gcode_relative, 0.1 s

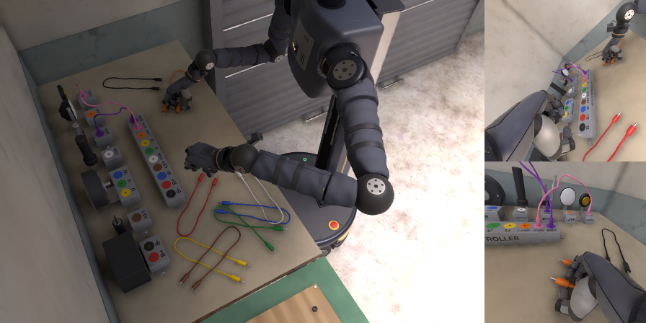R 515 -157 -4, 15 42 -90, 94 -34 0, 11, tips 17 28 106, 18 65 107, 7 44 74, -10 40 66, -21 39 60. L 506 251 192, 29 -12 -95, -59 75 -28, 12, tips 17 -28 107, 17 -66 108, 6 -44 74, -10 -40 66, -21 -39 60. Base. Camera 567 949 1214, -15 -55 -82, -96 27 0

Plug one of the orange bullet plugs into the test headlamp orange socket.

T1 G91 G1 X0.0 Y0.0 Z0.0 A0.0 B0.0 C0.0 S11.1
T1 M100 (index) 0.9 0.0 0.9
T2 G91 G1 X0.0 Y0.0 Z0.0 A0.0 B0.0 C0.0 S11.4
